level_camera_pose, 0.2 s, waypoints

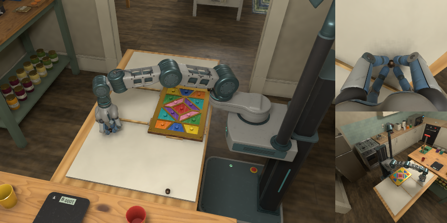R -276 1015 928, 0 100 0, -93 0 37, 22, tips 0 -20 157, 21 0 157, 0 21 157, -20 0 157. Base. Camera 1894, 0 70 72, 100 0 0
R431754482500600500407500537022t500500500i500500500m500500500r500500500 B500500500

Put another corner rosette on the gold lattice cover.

R431754482500600500407500538002t500506497i490500496m500491496r511500496
